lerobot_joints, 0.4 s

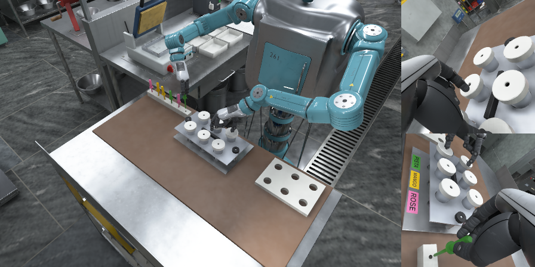R joints -13 56 16 120 83 -69 -36, 352 -341 1009, 4 3 -100, 62 78 5, 5, tips 16 35 123, 21 55 125, 4 55 125. L joints 81 17 -106 108 26 -51 72, 417 -75 988, 12 -13 -98, -69 70 -17, 47, tips 15 -4 124, 15 -88 126, 6 -43 74. Torso joints 412. Base. Camera 1056 377 1798, -51 -45 -73, -65 76 -2
{"right_j1.pos": -13.2, "right_j2.pos": 56.4, "right_j3.pos": 16.0, "right_j4.pos": 120.2, "right_j5.pos": 82.6, "right_j6.pos": -69.4, "right_j7.pos": -36.5, "right_grip.pos": 5, "right_thumb_x.pos": 15.7, "right_thumb_y.pos": 35.3, "right_thumb_z.pos": 123.5, "right_index_x.pos": 20.8, "right_index_y.pos": 55.5, "right_index_z.pos": 125.0, "right_middle_x.pos": 3.9, "right_middle_y.pos": 54.6, "right_middle_z.pos": 124.8, "left_j1.pos": 80.6, "left_j2.pos": 16.9, "left_j3.pos": -106.0, "left_j4.pos": 107.8, "left_j5.pos": 26.2, "left_j6.pos": -50.9, "left_j7.pos": 71.8, "left_grip.pos": 49, "left_thumb_x.pos": 15.0, "left_thumb_y.pos": -3.6, "left_thumb_z.pos": 124.3, "left_index_x.pos": 15.1, "left_index_y.pos": -88.5, "left_index_z.pos": 125.7, "left_middle_x.pos": 6.1, "left_middle_y.pos": -43.2, "left_middle_z.pos": 73.9, "t1.pos": 412.4, "forward.pos": 0.0, "left.pos": 0.0, "turn_left.pos": 0.0}

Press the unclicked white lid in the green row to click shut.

{"right_j1.pos": 6.6, "right_j2.pos": 64.3, "right_j3.pos": 3.2, "right_j4.pos": 126.7, "right_j5.pos": 83.0, "right_j6.pos": -72.4, "right_j7.pos": -16.2, "right_grip.pos": 0, "right_thumb_x.pos": 15.6, "right_thumb_y.pos": 38.8, "right_thumb_z.pos": 122.7, "right_index_x.pos": 20.4, "right_index_y.pos": 51.3, "right_index_z.pos": 123.6, "right_middle_x.pos": 4.1, "right_middle_y.pos": 52.8, "right_middle_z.pos": 123.9, "left_j1.pos": 78.5, "left_j2.pos": 16.7, "left_j3.pos": -106.7, "left_j4.pos": 105.8, "left_j5.pos": 24.0, "left_j6.pos": -49.6, "left_j7.pos": 71.9, "left_grip.pos": 48, "left_thumb_x.pos": 15.2, "left_thumb_y.pos": -4.7, "left_thumb_z.pos": 124.4, "left_index_x.pos": 15.2, "left_index_y.pos": -88.7, "left_index_z.pos": 125.7, "left_middle_x.pos": 6.1, "left_middle_y.pos": -43.2, "left_middle_z.pos": 73.6, "t1.pos": 411.7, "forward.pos": 0.0, "left.pos": -0.2, "turn_left.pos": 0.0}
